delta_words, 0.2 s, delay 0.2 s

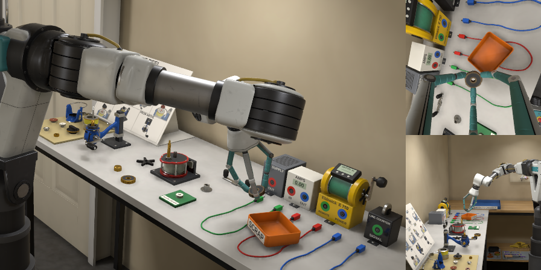R 200 613 1334, 35 92 16, -80 38 -46, 39, tips 0 -26 199, 22 13 199, -22 13 199. Base. Camera 715, 3 33 94, 100 -9 0

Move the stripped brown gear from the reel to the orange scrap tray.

R right 58 down 18 near 62 tipaway 6 cw 12 tipright 1 close 15t500509497i488492496m512494496 B500500500
